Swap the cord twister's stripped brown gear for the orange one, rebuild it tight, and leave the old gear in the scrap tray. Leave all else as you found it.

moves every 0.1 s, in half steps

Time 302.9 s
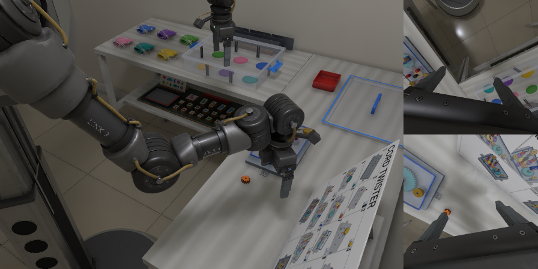C540 R540673406500600500526500403110e468627378 L511644525500600500474500597110e463550551

L500500500500500500460
R490498483498500495500 L493508497500516500460
R476496456498500486500 L481522489500542500460
R459492429495500476500 L466528483500572500500
R448488411494500469500 L454520475500596500460
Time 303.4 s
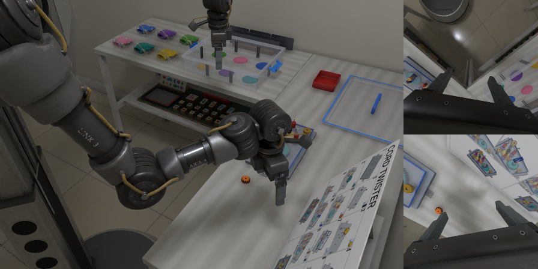C540 R537673399508600498526496403110e460631371 L508648523500600500499500600081e462551552

R439486401494500469500 L449510473500610500460e491486511
R436486397495500476500 L448504470500614500463e494478508
R434486396496500485500 L449502471500618500500
R433488396 L449500473500618500500
R432488397 L448498475500618500500
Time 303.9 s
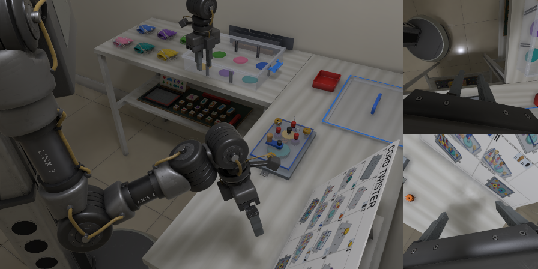C540 R521669375526596494524488404110e436637352 L496649517500600500581500559030e460548554

R431488399 L448498475500618500500e499480502
R432488402 L449496473500616500500
R434490403 L449496473499616502500
R441492410 L449496473499616502500
R450492425 L450498474500614500500e506488496
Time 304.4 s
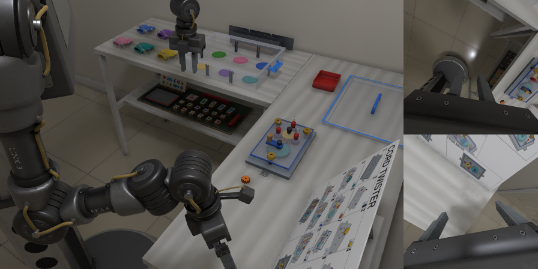C540 R503666350526597494524488404110e416637357 L481648510500600500590500456030e459544555

R466496450 L456502476500600500500
R483498475 L463506479500584500500
L475508487500558500500e499514502
Re502500496 L490506493500528500500e497514503
hold
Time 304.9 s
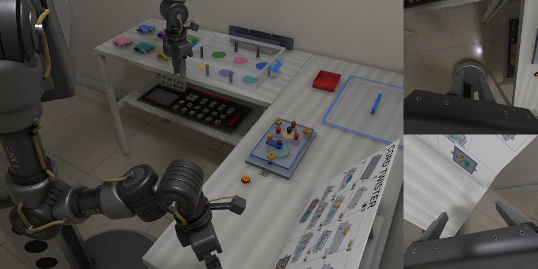C540 R499665345525597494524487404110e413638360 L475649507500600500556500417030e460545554

hold
hold
B500500501
B500500507
B500500517
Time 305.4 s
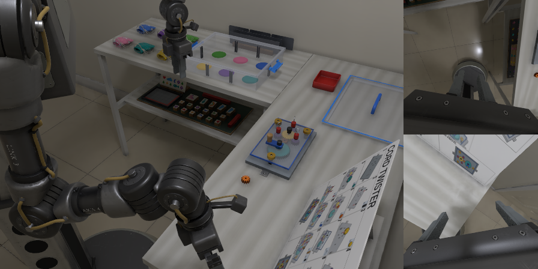C540 R500666346525597494525488404110e413637360 L475649507500600500557500418030e459545555

B500500530
L497500503 B500500541
R500498504 B500500551
L497500503 B500500559
B500500567
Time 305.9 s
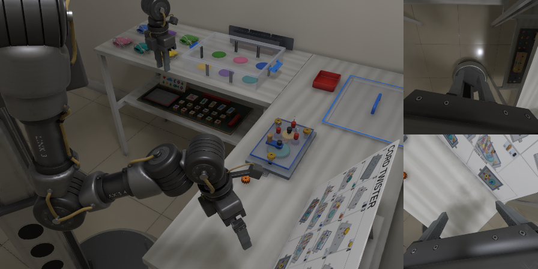C540 R512666367526597499542487410110e422637364 L457649521500600500571500430030e437545564

B500500573
R500500500 B500500576
B500500579
R499500502 L497500501 B500500579
B500500579
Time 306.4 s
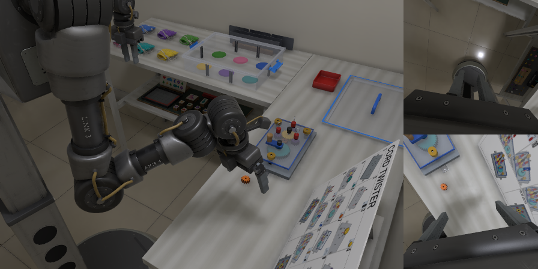C540 R522666404525597506566487426110e437637375 L426649535500600500588500453030e395545571

B500500575
B500500570
R501500498 B500500564
R501500498 L503498499 B500500556
B500500547
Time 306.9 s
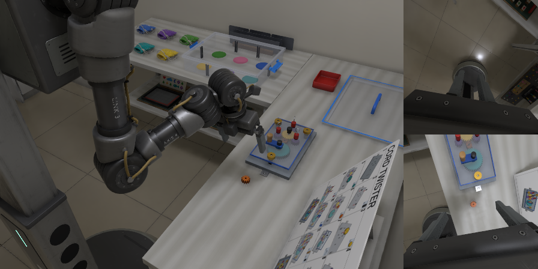C540 R523666435523597512582487444110e447637388 L397649540500600500597500475030e357545567

R501500498 B500500536
B500500526
R501500498 L503500499 B500500513
R502500496 B502500504
B509500500
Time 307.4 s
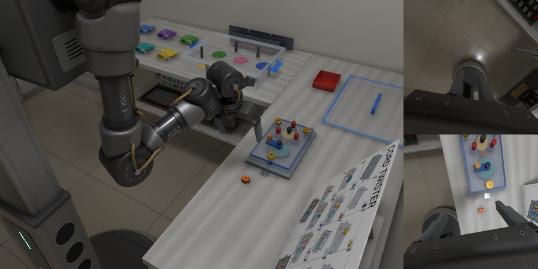C540 R521665443522597513585487449110e450637393 L390649540500600500598500482030e346545564

B520500500
B530500500
L505504509 B539500499
B548500500
B555500500
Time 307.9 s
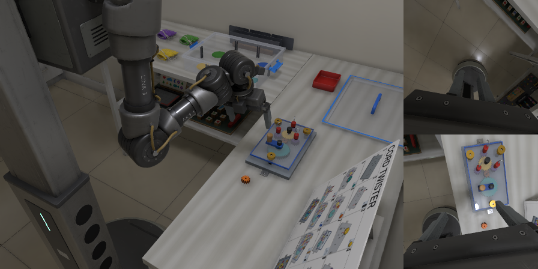C540 R532666461522597514585487449110e458637408 L400649558500600500598500482030e355545579

B560500500
B566500500
L501502503 B568500500
B569500500
B568500500
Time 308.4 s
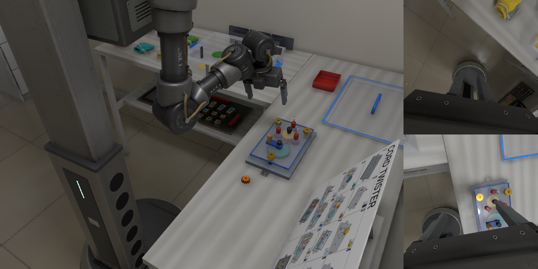C540 R548666488522597513585487449110e476637437 L416649586500600500598500482030e372545608

B567500500
B562500500
B557500501
B551500501
B542500500
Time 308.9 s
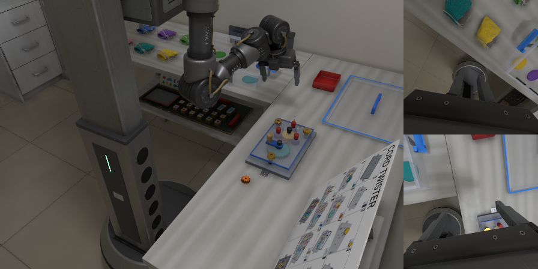C540 R565666519522597513585487449110e492637465 L434650616500600500598500482030e388545636

B533500500
B524500500
B514500500
B504500499
B499500495
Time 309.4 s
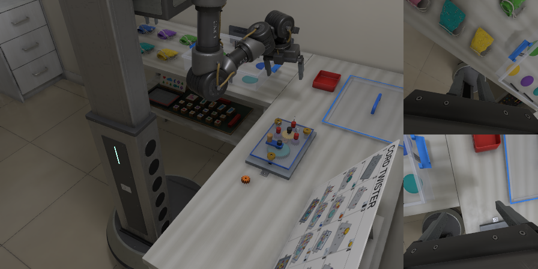C540 R570666526522597513585487449110e498637475 L438650623500600500598500482030e393545646

B499500490
B500500484
B500500478
B500500472
L502500501 B500500466
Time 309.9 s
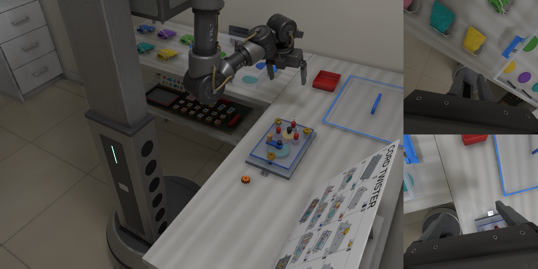C540 R571666516523597512581487443110e495637471 L447650623500600500597500474030e403545648

R499500497 B500500461
B500500456
R499500497 B500500452
L502500501 B500500447
B500500442
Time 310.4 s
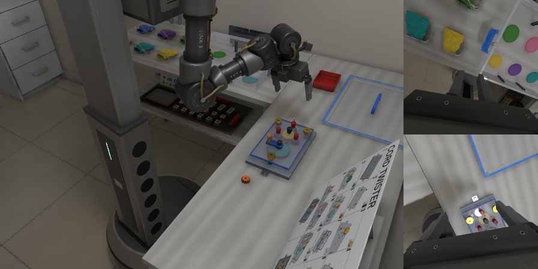C540 R570666492525597507570487429110e489637462 L468649619500600500591500458030e427545652

R501500498 B500500438
B500500435
L501500498500502500500 B500500431
L501500498 B500500428
B500500423
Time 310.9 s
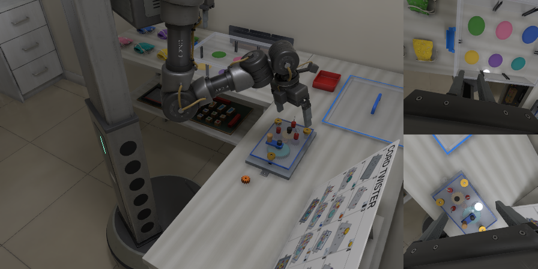C540 R563666459526597501549487414110e477637451 L497649608500600500576500435030e465545651

B500500422
R499500497 B500500419
B500500418
B500500415
B500500414
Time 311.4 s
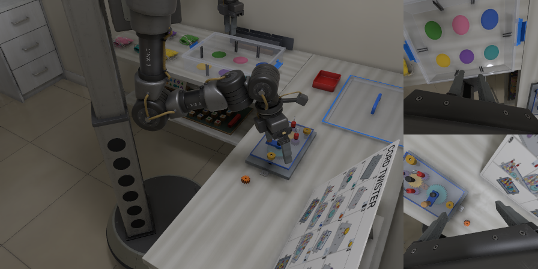C540 R547666427525597494524488404110e460637443 L523649589500600500556500417030e508545636

B500500413
B500500412
B500500412
B500500413
B500500412
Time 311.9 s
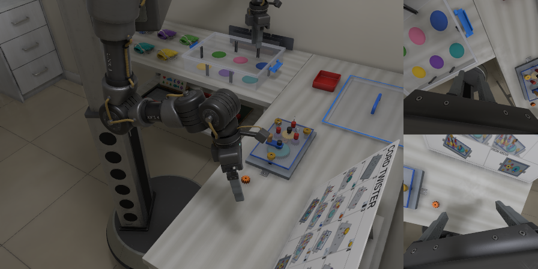C540 R513666394521597485489488401110e440637439 L548649554500600500523500403030e547545607

B500500414
B500500415
B500500416
B500500418
B500500422
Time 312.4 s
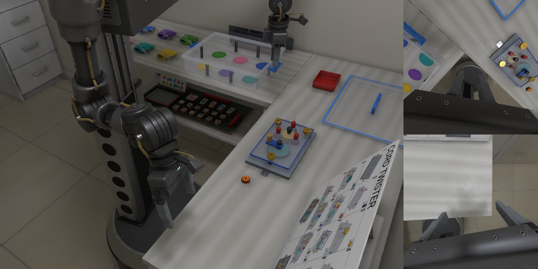C540 R476666377516597480459488409110e420637442 L558649518500600500492500400030e574545569

B500500425
B500500427
B500500431
R500500500 B500500435
B500500440
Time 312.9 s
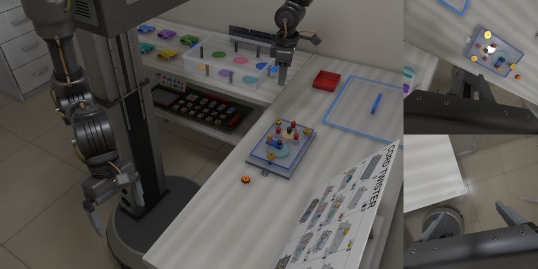C540 R443666372510597476437488423110e405637450 L558649487500600500467500406030e587545531

B500500444
B500500448
R502500501 B500500453
B500500458
B500500463
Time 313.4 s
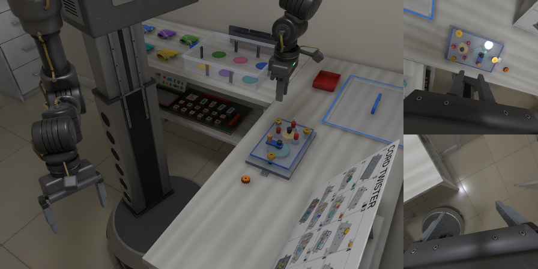C540 R421666373506597475425488434110e395637457 L554649468500600500452500412030e590545503

L501500503 B500500468
B500500474
R502498501 B500500479
B500500485
L499500502500498500500 B500500491
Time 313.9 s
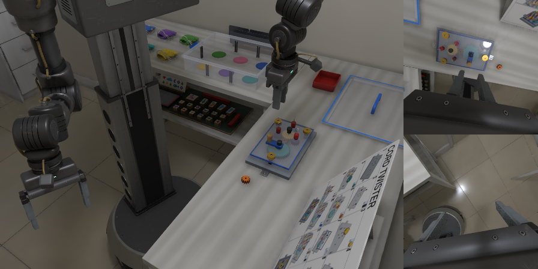C540 R409666375504597474420488442110e391637461 L550649458500600500444500417030e589545490

hold
hold
L502500501
hold
hold
hold
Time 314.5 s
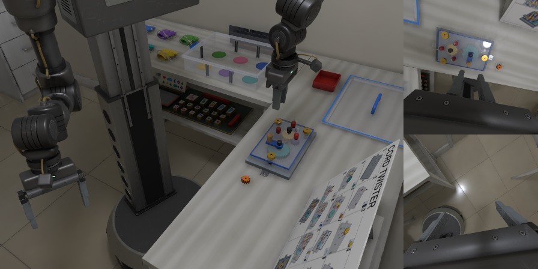C540 R409666375503597474419487442110e391637462 L550649457500600500444500417030e589545489

R500504500 L500504500
R500518500e500518500 L500518500e500518500
R500536500e500536500 L500536500e500536500
R500550500e500548500 L500550500e500550500
R500548500e500548500 L500548500e500548500
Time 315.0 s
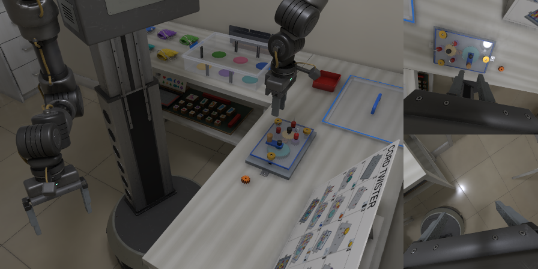C540 R409672375504597474419487442110e391643462 L550656458500600500444500417030e589551489

R500542500e501548498 L500542500e500542500
R499526502e501534498 L500526500e500526500
Re499514497 Le500510500
hold
hold
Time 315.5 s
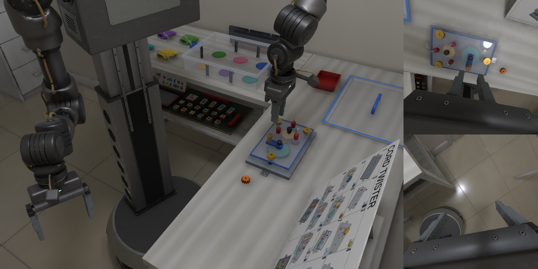C540 R409677375503597474419487442110e391649461 L550661457500600500444500417030e589556489

hold
L500502500
L510512498
L518522495
L525530494
L522528495500498500500
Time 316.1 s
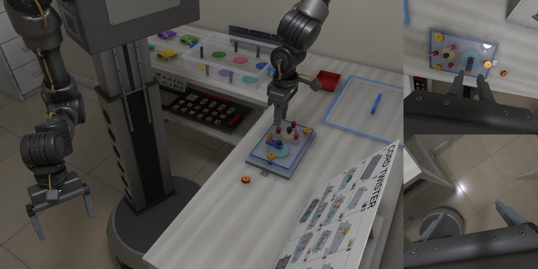C540 R409677376504597474419487442110e391649462 L553665456500600500444500417030e589559490

L512520497
hold
hold
L500500500
hold
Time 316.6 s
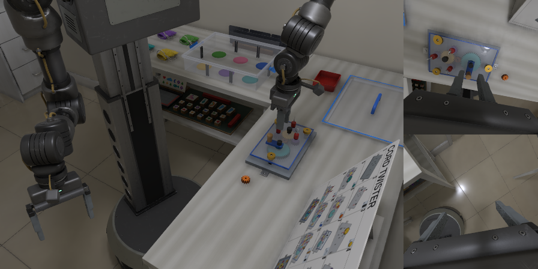C540 R409677376504597474419488442110e391649462 L555667456500600500445500417030e589561490

hold
L500522500
L498544499
L496566500
L496570498e492564503
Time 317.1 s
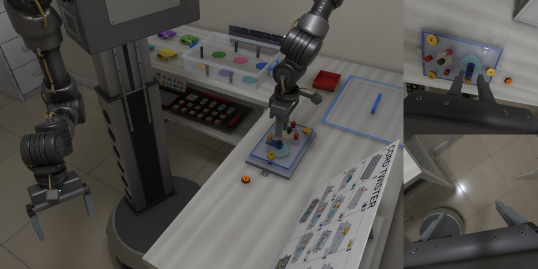C540 R409677375504597474419487442110e391649462 L554676456500600500445500417030e588566489

L497566501e493564510
L498556499
L500534500
L498516499
hold
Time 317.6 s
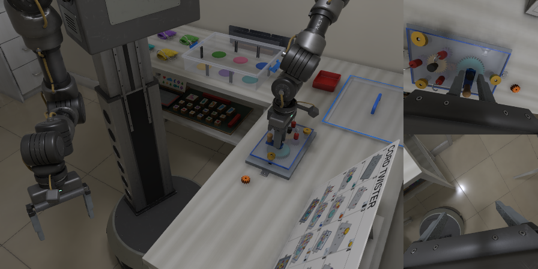C540 R409677376503597474419487442110e391649462 L554686456500600500445500417030e587577490

hold
L500500500
L500500500500500500470
hold
L500500500
hold
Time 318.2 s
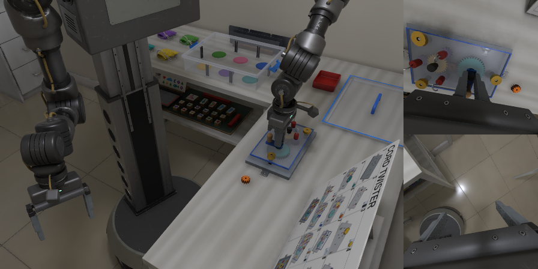C540 R409677376504597474419487442110e391649462 L554686456500600500445500417015e587577490

hold
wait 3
L500494500
L500486500
L500478500
L500474500
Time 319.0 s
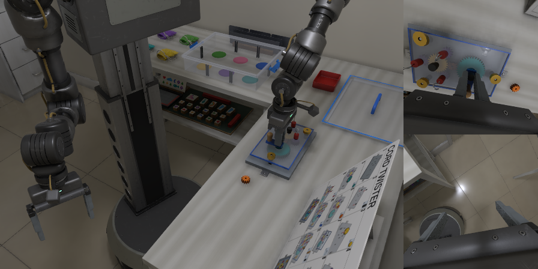C540 R409677375503597474419487442110e391649462 L554685456500600500445500417015e587576490

L498462499
L497464501
L499480502
hold
hold
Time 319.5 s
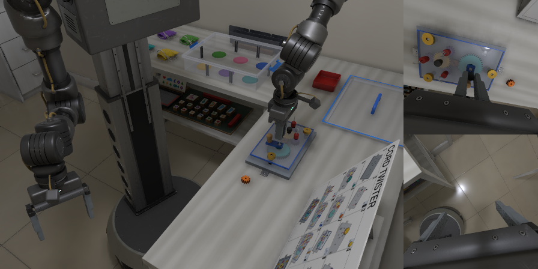C540 R409677376504597474419487442110e391649462 L554679456500600500445500417015e588572491

hold
hold
L483486510
L466474522
L443482536
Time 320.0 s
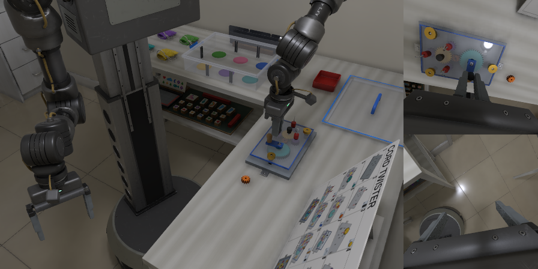C540 R409677375503597474419487442110e391649462 L550676458500600500445500417015e588571491

L425504545e488520482
L418530551e481540474
L424550547
L439570539
L457580529
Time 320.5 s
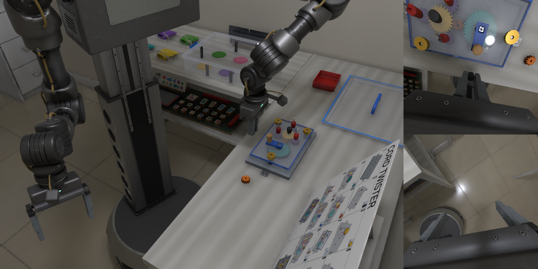C540 R409677375504597474419488442110e391649462 L533686470500600500445500417015e584582487

L477576516
L490566509
L497542503
L498520499
L499504497
